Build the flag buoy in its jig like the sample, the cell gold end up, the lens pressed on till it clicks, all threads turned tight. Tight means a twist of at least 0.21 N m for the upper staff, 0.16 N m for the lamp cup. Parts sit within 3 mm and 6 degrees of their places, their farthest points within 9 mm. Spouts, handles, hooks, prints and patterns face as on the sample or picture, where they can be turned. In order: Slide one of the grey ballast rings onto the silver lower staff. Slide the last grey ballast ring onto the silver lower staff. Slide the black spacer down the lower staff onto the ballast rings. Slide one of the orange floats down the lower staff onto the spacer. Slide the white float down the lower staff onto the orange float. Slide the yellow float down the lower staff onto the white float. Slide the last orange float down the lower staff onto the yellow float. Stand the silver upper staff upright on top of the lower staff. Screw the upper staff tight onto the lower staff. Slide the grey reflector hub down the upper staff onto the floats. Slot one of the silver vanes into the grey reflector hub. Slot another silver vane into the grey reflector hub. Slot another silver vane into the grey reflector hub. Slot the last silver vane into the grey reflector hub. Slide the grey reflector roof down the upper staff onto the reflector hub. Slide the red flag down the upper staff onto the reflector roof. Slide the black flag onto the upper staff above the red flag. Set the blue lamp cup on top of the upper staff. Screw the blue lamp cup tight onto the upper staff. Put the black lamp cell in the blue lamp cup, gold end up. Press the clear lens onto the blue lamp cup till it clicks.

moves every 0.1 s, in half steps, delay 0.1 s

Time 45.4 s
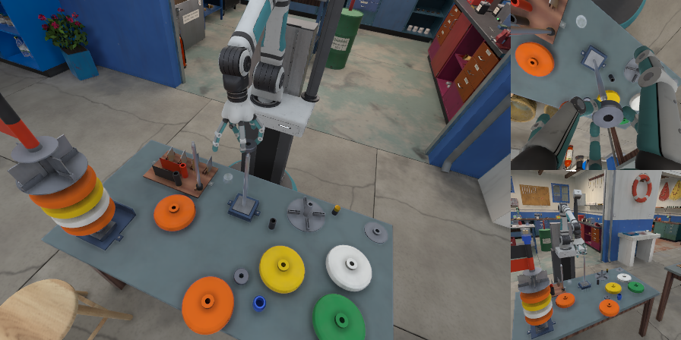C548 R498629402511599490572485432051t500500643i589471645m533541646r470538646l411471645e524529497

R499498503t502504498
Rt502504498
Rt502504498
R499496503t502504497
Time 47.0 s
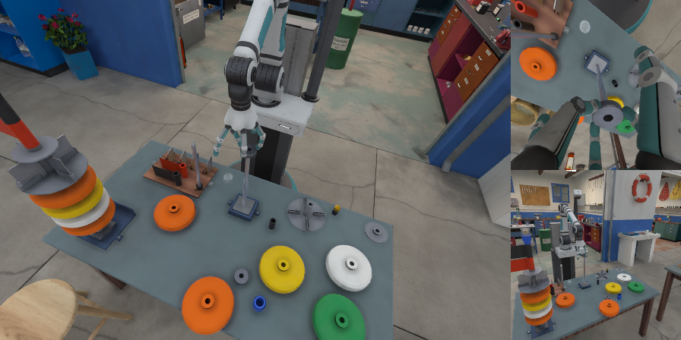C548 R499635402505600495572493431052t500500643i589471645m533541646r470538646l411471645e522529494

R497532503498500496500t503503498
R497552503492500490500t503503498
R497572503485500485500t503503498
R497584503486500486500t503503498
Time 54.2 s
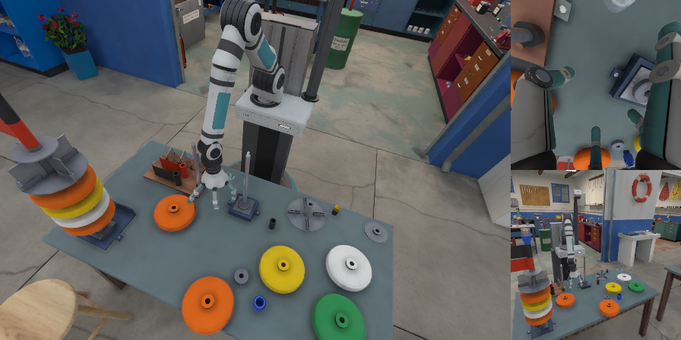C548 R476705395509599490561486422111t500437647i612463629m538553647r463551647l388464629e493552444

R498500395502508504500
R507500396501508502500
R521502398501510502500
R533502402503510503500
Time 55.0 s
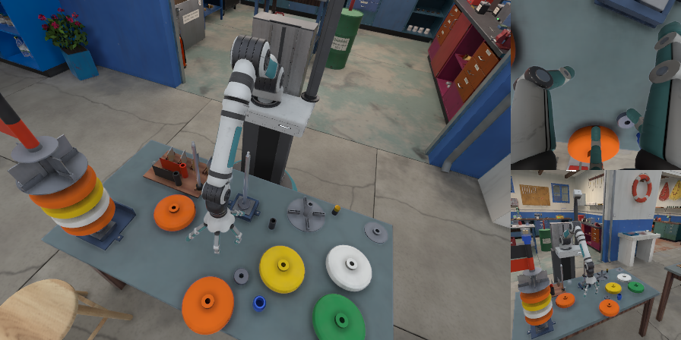C548 R486706352504600494551493414110t500437647i612463629m537551647r463551647l388464629e502569424

R556502421503508501500
R548502428501506502500
R538502445501506502500
R527500461
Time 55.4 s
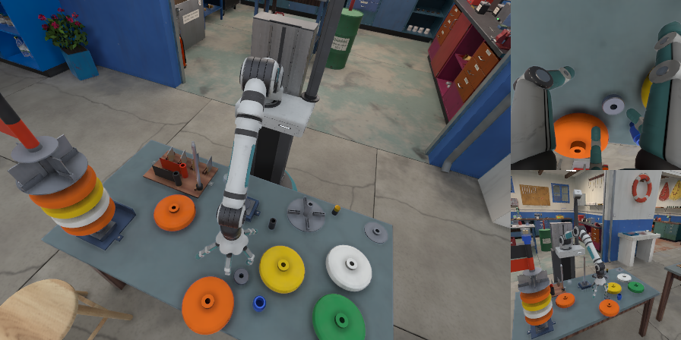C548 R497707335502600496546496411110t500437647i612463629m537551647r463551647l388464629e508579417

R517498478500502500500
R510498487
hold
R500498500
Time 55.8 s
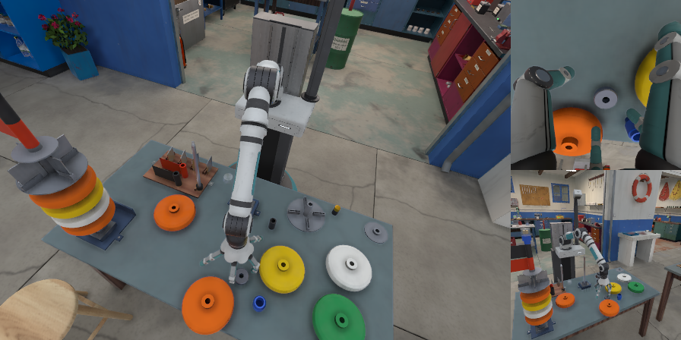C548 R501708330501600497545496411110t500437647i612463629m537551647r463551647l388464629e511584414

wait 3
R501510502500502500500
R502522504
R502534504
R502536504
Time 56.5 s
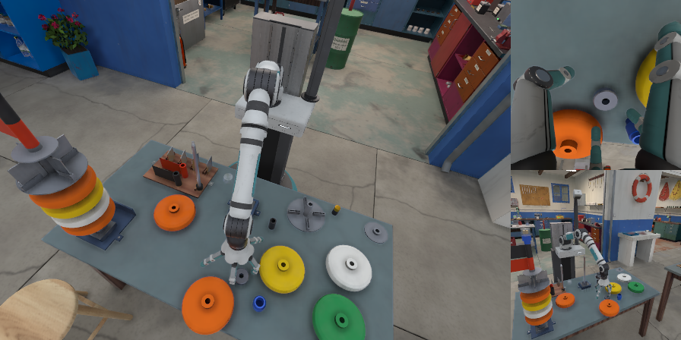C548 R501710330501600497544497410110t500437647i612463629m537551647r463551647l388464629e511586413

R501536502499500498500
R501534502
R499526503
R499516503
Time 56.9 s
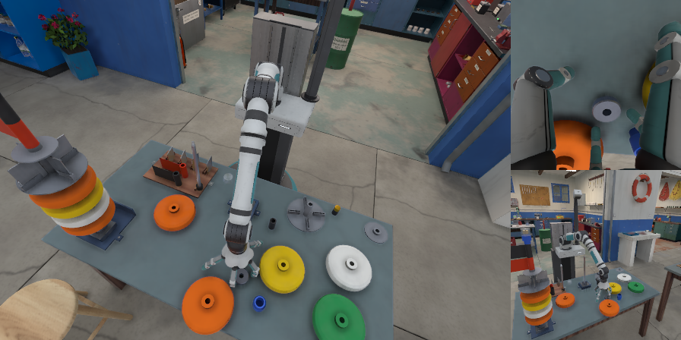C548 R501719330502600497544496410110t500437647i612463629m537551647r463551647l388464629e511592411

R498506501
R499502503
R499500503
Rt500501500m499499500r501499500
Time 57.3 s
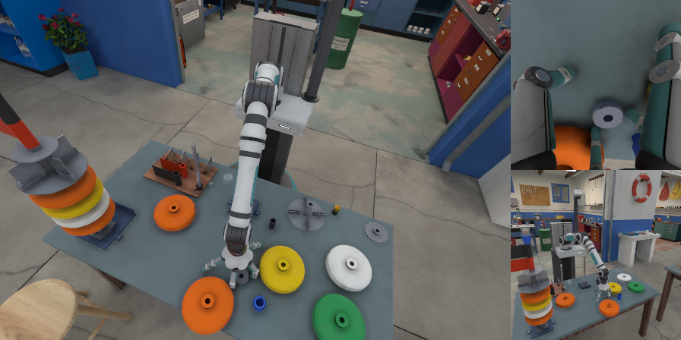C548 R501721330502600497544496410110t500437647i612463629m537551647r463551647l388464629e511593411

Rt500504500m497496500r503496500
hold
Rt500504500m497496500r503496500
Rt500504500m497496500r503496500
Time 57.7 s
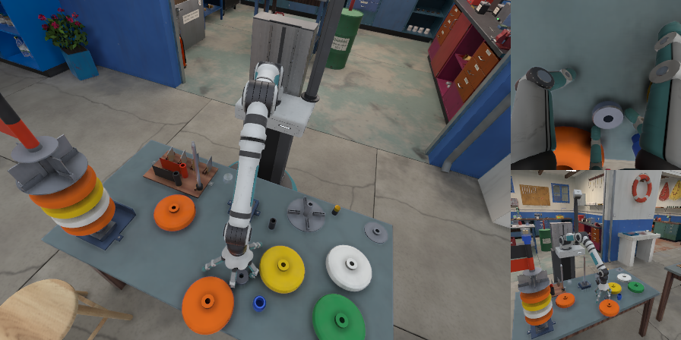C548 R501721330502600497544496410103t500440647i612463629m535548647r466548647l388464629e511593411

Rt500504500m497496500r503496500
Rt500505500m497496500r503496500
Rt500505500m499500500r500499500
Rt500505500m500501500
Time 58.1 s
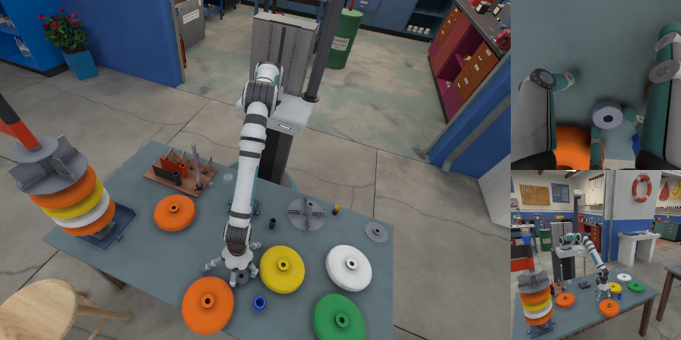C548 R501721330502600497544496410094t500446647i612463629m533545647r468544647l388464629e511593411

Rt500505500r500501500
Rt500505500
Rt500505500
Rt500505500
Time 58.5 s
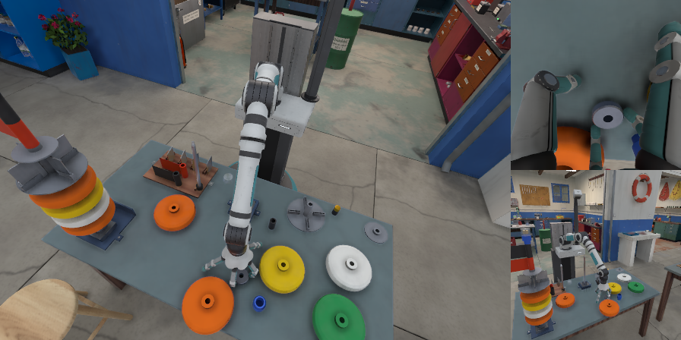C548 R501721330502600497544496410091t500452647i612463629m533546647r467545647l388464629e511593411

Rt500505500
Rt500505500
Rt500505500
Rt500505500
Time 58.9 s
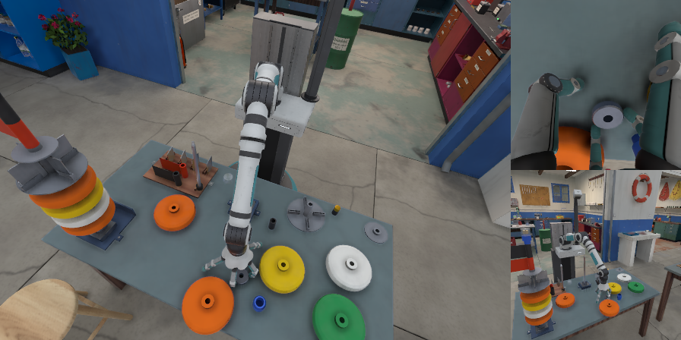C548 R501721330502600497544496410087t500458647i612463629m533546647r467545647l388464629e511593411

Rt500505500
Rt500505500
Rt500505500
Rt500505500
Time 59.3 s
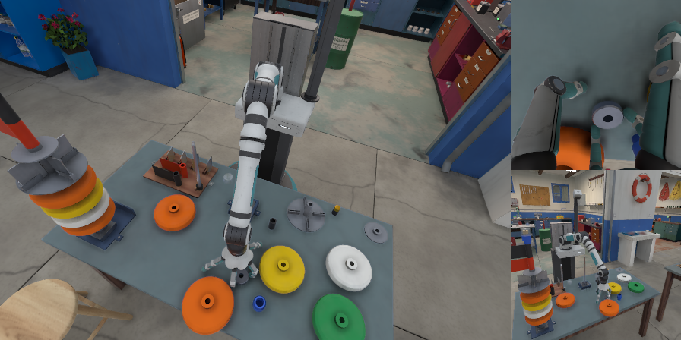C548 R501721330502600497544496410082t500466647i612463629m533546647r467545647l388464629e511593411

Rt500505500
Rt500505500
Rt500505500
Rt500505500
